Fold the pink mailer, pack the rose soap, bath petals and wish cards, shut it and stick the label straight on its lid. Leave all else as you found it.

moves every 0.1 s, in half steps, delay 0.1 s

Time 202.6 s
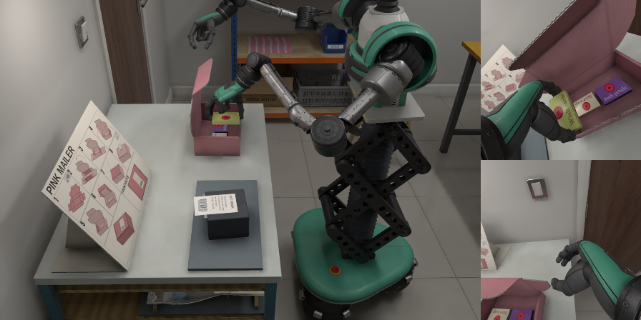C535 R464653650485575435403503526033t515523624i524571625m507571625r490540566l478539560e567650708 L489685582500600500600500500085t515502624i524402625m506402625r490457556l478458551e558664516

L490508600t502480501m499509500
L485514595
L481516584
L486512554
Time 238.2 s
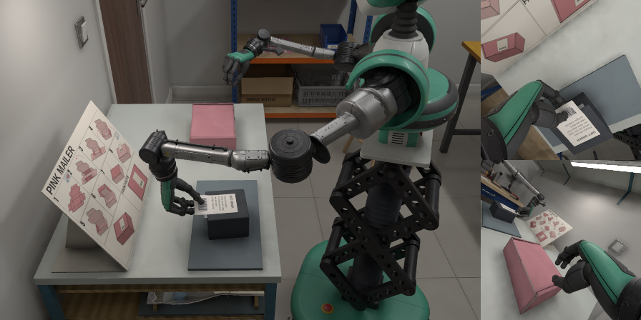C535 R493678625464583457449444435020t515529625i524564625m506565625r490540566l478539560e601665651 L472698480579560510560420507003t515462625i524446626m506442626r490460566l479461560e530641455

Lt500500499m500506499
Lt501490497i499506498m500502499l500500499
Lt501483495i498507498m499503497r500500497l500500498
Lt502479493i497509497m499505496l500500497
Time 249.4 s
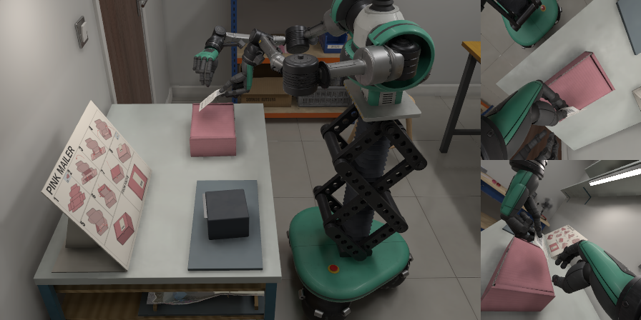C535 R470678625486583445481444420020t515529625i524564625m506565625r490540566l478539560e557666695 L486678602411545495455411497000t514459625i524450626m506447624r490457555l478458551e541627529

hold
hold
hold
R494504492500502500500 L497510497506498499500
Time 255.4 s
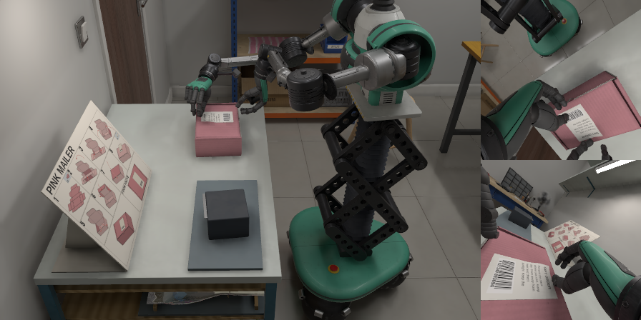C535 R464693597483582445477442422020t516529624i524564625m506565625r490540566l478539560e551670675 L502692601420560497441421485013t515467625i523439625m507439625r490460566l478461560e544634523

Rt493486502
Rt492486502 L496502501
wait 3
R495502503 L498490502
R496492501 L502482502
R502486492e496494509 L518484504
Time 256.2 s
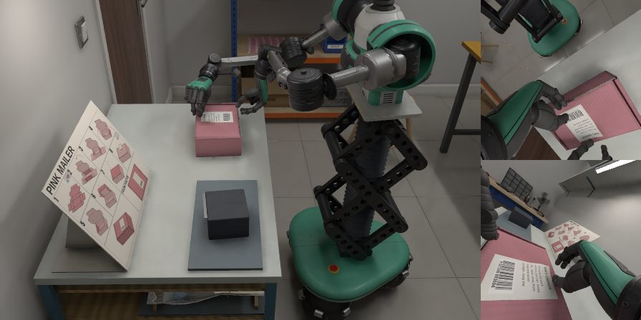C535 R464693597483582445476442422021t513528625i524564625m506565625r490540566l478539560e551670675 L502691601420560497441421485013t515467625i523439625m507439625r490460566l478461560e544634523

R510488482500498500500t497492500 L532494503
R518492473t500496500 L528516504497502497500
R519498469500498500500t503501500 L515536505493502496500
R513508478t506510499 L503550507491504494500
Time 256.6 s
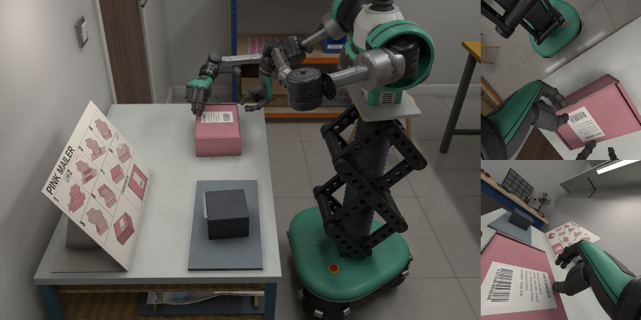C535 R465691594484582445477443421033t508517626i524564625m506565625r490540566l478539560e551670676 L506690602420561497440421486013t515467625i523439625m507439625r490460566l478461560e544634523

R504516493t505511499 L496552507491504494500
R502520500t504509499 L492550506491504494500
R502518500 L493548505491504496500
R502514498t501501500 L489536504
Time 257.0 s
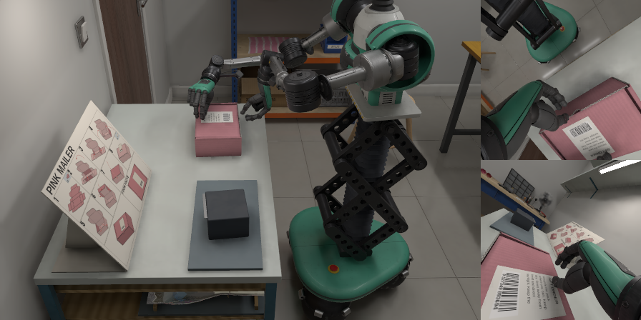C535 R467693591484582445477443421021t514529624i524564625m506565625r490540566l478539560e552671675 L506701603423563495437423493013t515467625i523439625m507439625r490460566l478461560e543638528

R500508498 L486524499
R498496498t501496501 L488512497
R500484500t501494501
R499480512 Lt500503501
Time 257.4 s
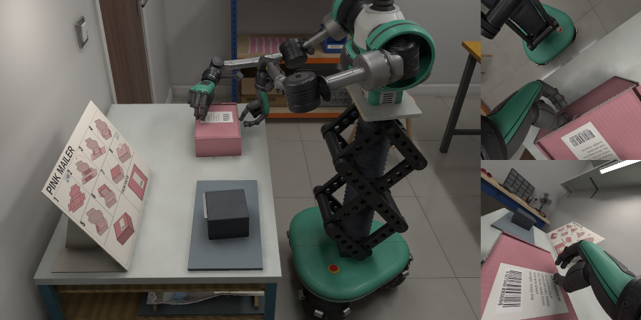C535 R467694591484582445477443421017t515533624i524564625m506565625r490540566l478539560e552671674 L504707604423564494436423496010t515465624i523439625m507439625r490460566l478461560e543640530

R500486527t500498500
R501498531t500501500 Lt501503500
R502508527
R503516515
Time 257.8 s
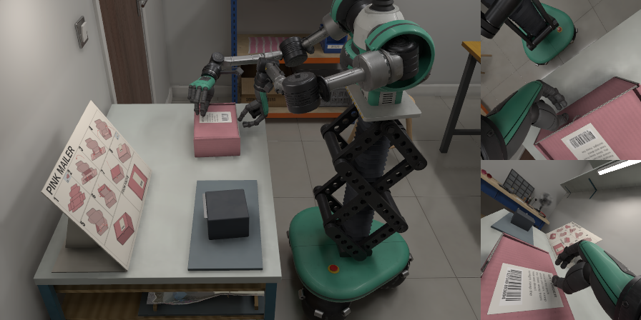C535 R467691595484582445477443421021t515528624i524564625m506565625r490540566l478539560e553671677 L504707603423564494436423495012t515467624i523439625m507439625r490460566l478461560e543640530

R503520505
R508514500
R515508499
R520506501t500496501
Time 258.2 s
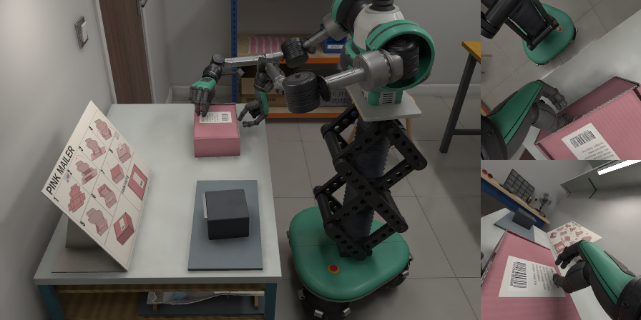C535 R468694597484582445477442421017t514533623i524564625m506565625r490540566l478539560e555673679 L504707603423564494436423495013t515468624i523439625m507439625r490460566l478461560e543640530

R524504501t501495501 Lt500501501
R526504502t501494501
R524504501t501493502
R524504501t501493502 L498500500t499501500
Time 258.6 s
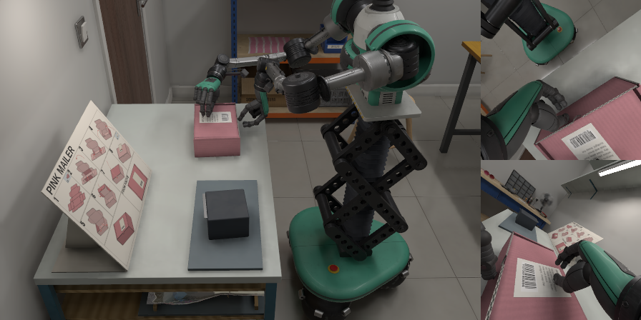C535 R473694597484582445477443421017t514533623i524564625m506565625r490540566l478539560e557674681 L504707603423564494436423495013t515468625i523439625m507439625r490460566l478461560e543640530

R524504501t501492502
R526504502
R526504502t502492502e514502522
R526504502t502491501
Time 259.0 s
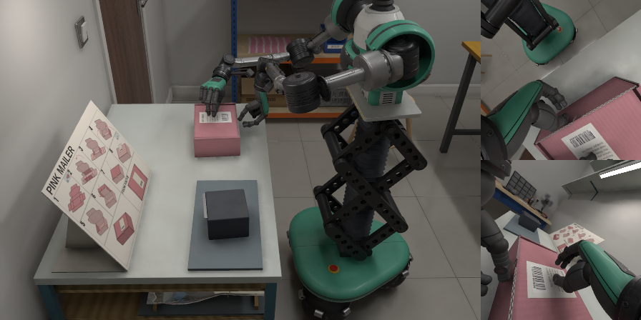C535 R477694598484582445477443421018t514532624i524564625m506565625r490540566l478539560e560675684 L504707603423564494436423495013t515467624i523439625m507439625r490460566l478461560e543640530

R524504501t502492501
R524506501t502492501
R526506502
R526506502
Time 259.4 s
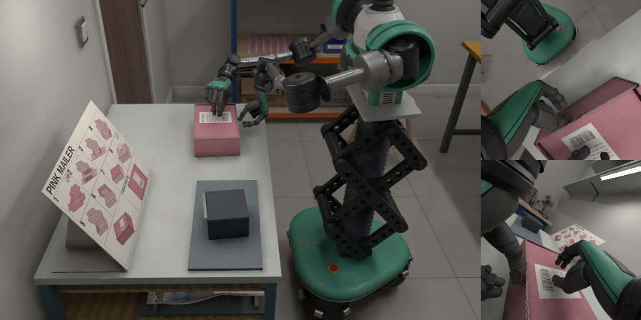C535 R482694598484582445477443421020t515530624i524564625m506565625r490540566l478539560e563676688 L504707603423564494436423495013t515467624i523439625m507439625r490460566l478461560e543640530

R526504502t501493502
R526504502t501493502
R525504499
R516506500
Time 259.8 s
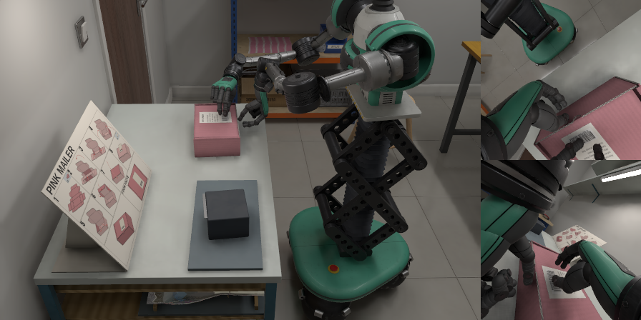C535 R487694599484582445477443421021t515529625i524564625m506565625r490540566l478539560e567676692 L504707603423564494436423495013t515467624i523439625m507439625r490460566l478461560e543640530

hold
hold
hold
R502488498
R502472500t501493501i500501500m500501500 L502500500
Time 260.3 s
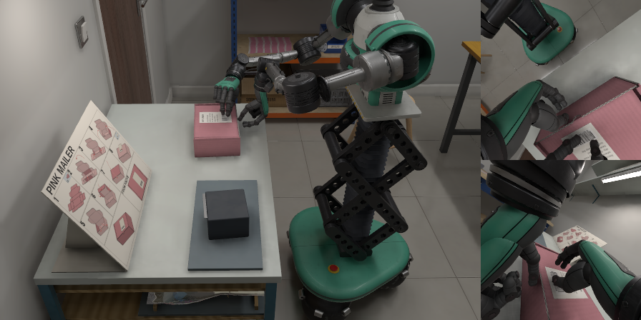C535 R489694599484582445477443421021t515529625i524564625m506565625r490540566l478539560e568677693 L504707603423564494436423495013t515467624i523439625m507439625r490460566l478461560e543640530

R500460508t500497500 L516494502
R499456520t499501499i500503500m500503500 L531488501t500503501i500498500m500498500
R502456548t499501499i500504500m500504500 L534480487t500501500
R504458575t499502499i500503500m500503500 L528474467t500502500i500497500m500498500
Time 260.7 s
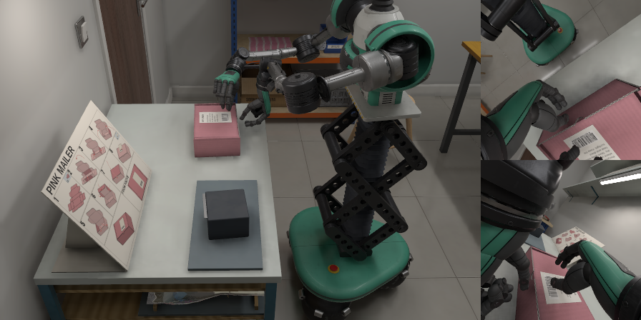C535 R490686601485582445477443421028t515524625i524567625m506567625r490540566l478539560e568673697 L508705603423564495436423495016t515469625i523438625m507438625r490460566l478461560e543640528

R506462590t500495499i500507500m500507500 L514468438t500504499i500495500m500496500e516474438
R506464592t500498499i500502500m500502500 L500462418t500502500i500498500m500498500
R506466592t500493500i500506500m500506500e528470547 L493460406t500506500i500494500m500494500
R503464593t500497500i500502500m500502500e527468545 L491460404t500502500i500498500m500497500
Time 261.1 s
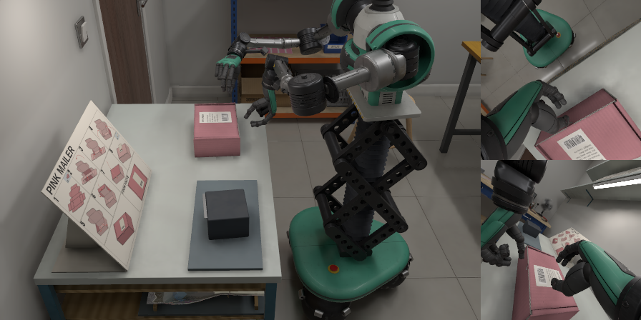C535 R491679620484582445477443421035t515522624i524572625m506572625r490540566l478539560e574668707 L510698590423564495436423495022t514472624i523434625m507435625r490460566l478461560e548634513

R503464593t500492500i500508500m500508500e526470541 L491462406t501507500i500493500m500493500
R505468587500500500500t500492500i500509500m500509500e525474534 L490460408t501502500i500499500m500499500
R503480558i500507500m500507500e516482520 L490460408t500506500i500494500m500494500
R501492523e505492507 L491460406t500502500i500498500m500498500
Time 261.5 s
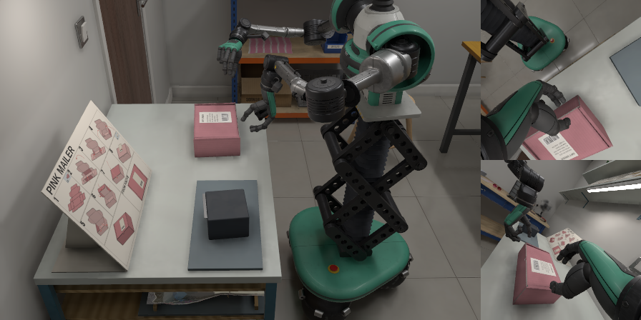C535 R492672636484582445477443421050t515514624i524580625m506580625r490540566l478539560e578664713 L508691573423564495436423495033t515477624i523429626m507429625r490460566l478461560e556630501

L491462404t500507500i500493500m500493500
L492464410t500510500i500491500m500491500
L494476443
hold
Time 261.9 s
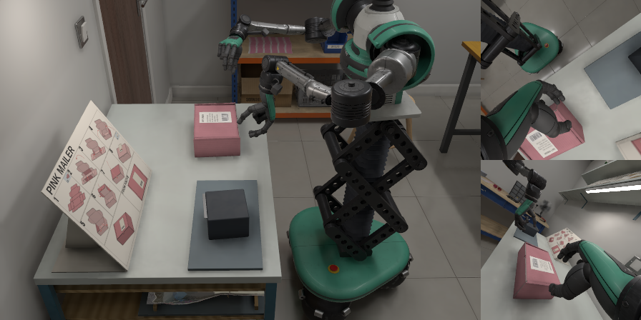C535 R492672639484582445477443421056t515511624i524582625m506583625r490540566l478539560e578663714 L506683553423564495436423495047t515484625i523422626m507422625r490460566l478461560e569626488

hold
Li500499500
hold
hold
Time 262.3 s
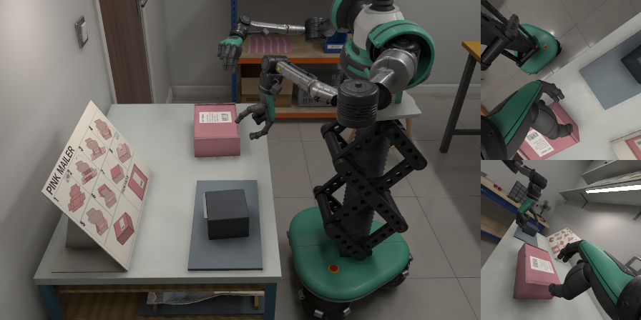C535 R492672639484582445477443421057t515511624i524582625m506583625r490540566l478539560e578663714 L506682551423564495436423496056t515489624i523418626m507418625r490460566l478461560e571626487

L502498498
R502498498 L502498498
hold
L500500500500500498500
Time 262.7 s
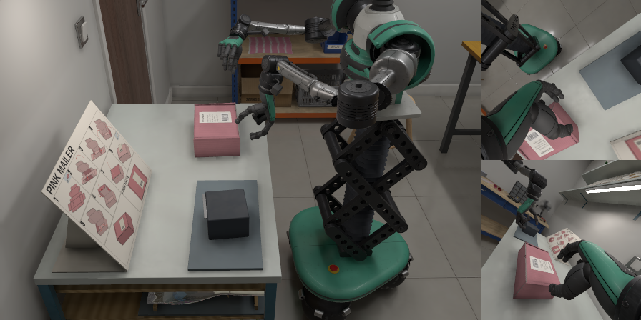C535 R492671638484582445477443421057t515511624i524582625m506583625r490540566l478539560e578663714 L506682551423564494436423495057t515490624i524417626m507418625r490460566l478461560e571626487

hold
hold
R500500500
hold
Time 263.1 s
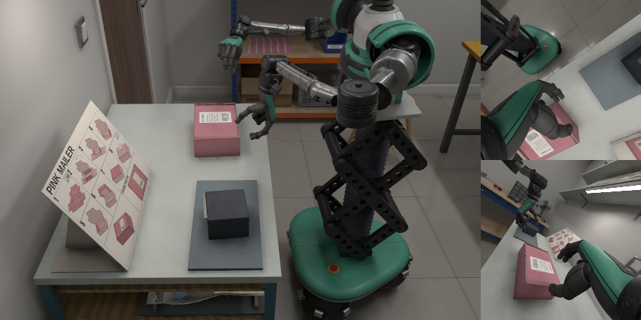C535 R492671639484582445477443421057t515511624i524582625m506583625r490540566l478539560e578663714 L506682551424565494436424495057t515490624i524417626m507418625r490460566l478461560e571626487

hold
hold
hold
hold
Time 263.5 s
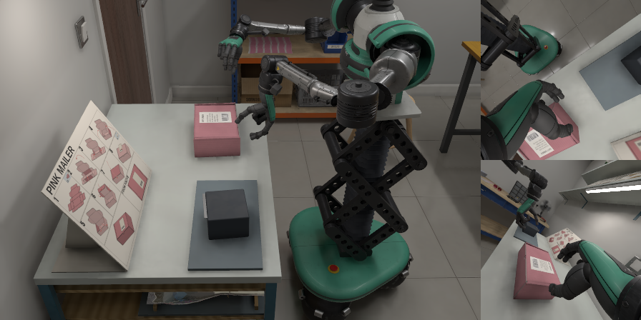C535 R492671639484582445477443421057t515511624i524582625m506583625r490540566l478539560e578663714 L506682551424565494436424495057t515490624i524417626m507418625r490460566l478461560e571626487

hold
hold
hold
hold
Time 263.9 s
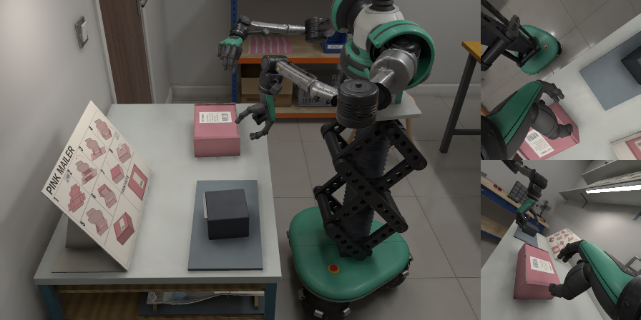C535 R492671639484582445477443421057t515511624i524582625m506583625r490540566l478539560e578663714 L506682551424565494436424495057t515490624i524417626m507418625r490460566l478461560e571626487

done
